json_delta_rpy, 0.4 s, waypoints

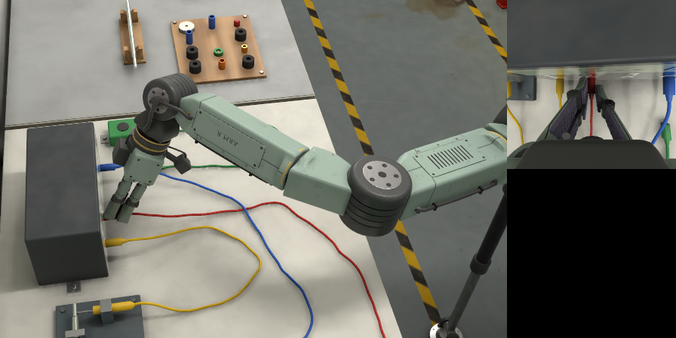R 946 -29 841, 43 17 -89, 4 -98 -17, 13. Base. Camera 861 846 1876, -12 -67 -73, -99 14 3

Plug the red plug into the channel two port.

{"arm": {"position": {"x": -1.2, "y": 0.3, "z": 0.6}, "rotation": {"roll": 0.0, "pitch": -0.1, "yaw": 0.1}, "grip": 0.25}, "base": {"forward": 0.0, "left": -0.1, "turn_left": 0.0}}
